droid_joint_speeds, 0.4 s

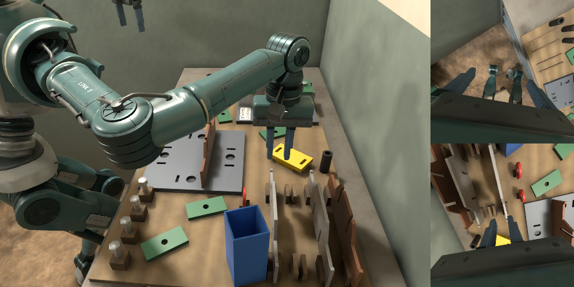R joints 109 97 -100 90 -96 103 -48, 310 -605 146, -8 -6 -100, -65 76 1, 24. L joints 113 33 -89 104 -68 98 -107, 404 102 266, 0 0 -100, 0 -100 0, 110. Torso joints 322. Base. Camera -110 -890 549, 52 61 -60, 73 -68 -5

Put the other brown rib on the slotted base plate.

[-0.20, -0.46, 0.06, -1.38, -0.16, -0.21, -0.94, 0.78, 0.00, 0.00, 0.00, 0.00, 0.00, 0.00, 0.00, 0.00, 0.000, 0.000, 0.000, 0.000]
